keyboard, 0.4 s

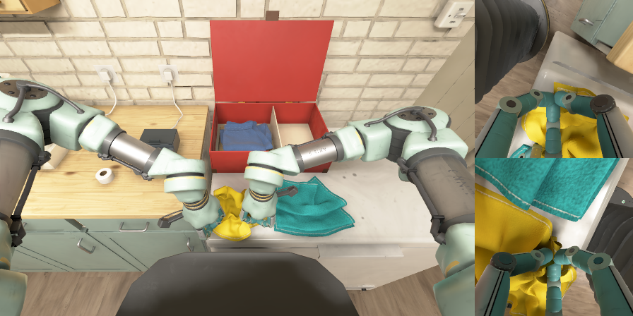R 59 567 263, 0 100 0, -24 0 -97, 2, tips 0 -10 143, 7 3 142, -8 4 143. L -78 560 238, 10 99 0, -81 9 58, 0, tips 0 9 143, 5 -4 143, -6 -4 142. Base. Head 0 48. Camera 601, 0 75 67, 100 0 0

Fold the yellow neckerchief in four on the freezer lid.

R> d17 r18 s5 z12 L> z17
